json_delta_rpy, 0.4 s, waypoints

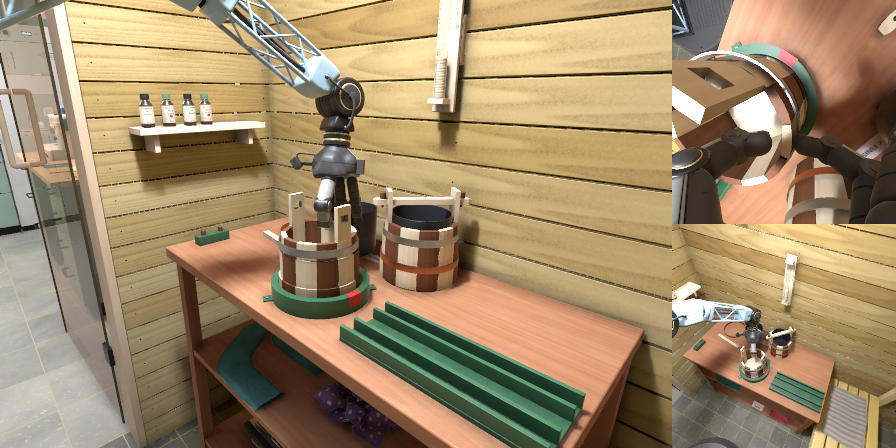R 627 -491 909, -22 4 -97, 96 -16 -23, 22, tips 0 -25 158, 30 123 158, 0 21 158, -30 125 157. Camera -203 -622 1191, 94 14 -31, 14 -99 0

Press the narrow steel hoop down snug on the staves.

{"arm": {"position": {"x": 6.6, "y": 1.6, "z": 9.1}, "rotation": {"roll": -0.1, "pitch": 0.5, "yaw": -0.4}, "grip": 0.31, "thumb": {"thumb_x": 0.0, "thumb_y": -0.9, "thumb_z": 0.5}, "index": {"index_x": 0.0, "index_y": 1.9, "index_z": -2.1}, "middle": {"middle_x": 0.0, "middle_y": 23.7, "middle_z": 11.5}, "ring": {"ring_x": 0.0, "ring_y": -0.8, "ring_z": -0.2}}}
